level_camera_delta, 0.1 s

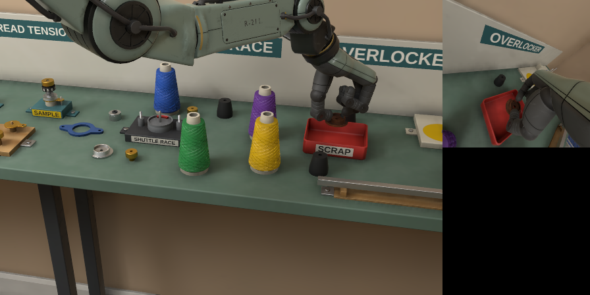R 230 486 957, 0 100 0, 92 0 40, 13, tips 22 33 130, 24 76 131, 8 54 76, -13 51 68. Camera 546, 0 50 87, 100 -1 0

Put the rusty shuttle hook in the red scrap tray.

R501502500500500500487t501510496i502489495m500500500r500500500
